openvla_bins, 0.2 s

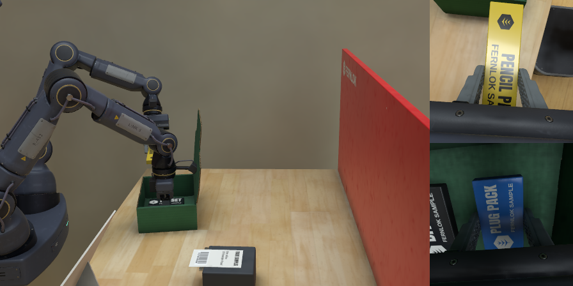R -142 211 1500, 3 96 29, 7 29 -96, 54. L -211 23 1754, 7 98 -19, -100 6 -6, 43. Base. Camera 649, -4 -96 -29

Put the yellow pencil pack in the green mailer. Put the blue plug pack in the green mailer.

128 128 128 128 128 128 152 128 128 128 128 128 128 76 128 128 128
